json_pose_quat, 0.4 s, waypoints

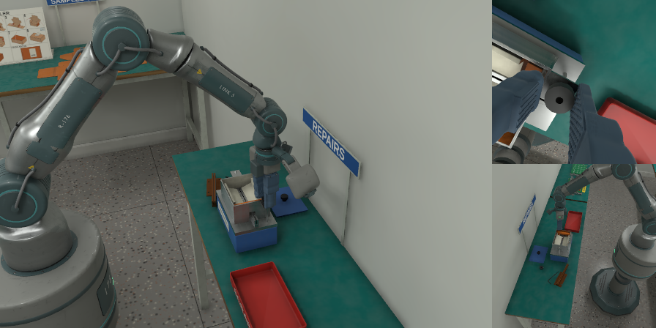R 601 87 154, 0 0 -100, 38 -93 0, 30. Base. Camera 438 -902 898, 9 84 -53, 99 -13 -3
{"arm": {"position": [0.601, 0.087, 0.154], "rotation": [0.001, -0.981, -0.193, -0.002], "gripper": 0.030}, "base": [0.000, 0.000, 0.000]}

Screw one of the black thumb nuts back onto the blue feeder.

{"arm": {"position": [0.608, 0.092, 0.154], "rotation": [0.001, -0.853, -0.522, 0.000], "gripper": 0.039}}
